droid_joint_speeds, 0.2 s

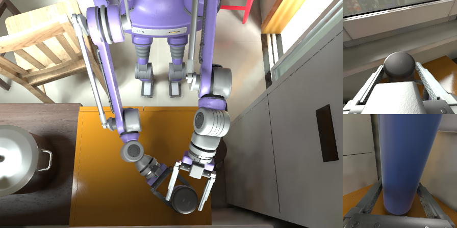R joints -8 59 131 72 40 100, 744 87 65, 64 72 -26, 75 -67 0, 73. L joints -4 28 109 23 30 -28, 738 78 237, 81 -26 -54, -30 -95 0, 80. Torso joints 321. Camera 695 23 1003, -26 3 -97, 1 100 2

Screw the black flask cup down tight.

[0.00, 0.00, 0.00, 0.00, 0.00, 0.00, 0.20, -0.27, -0.05, 0.04, -1.77, -0.20, 2.08, 0.00, 0.000]
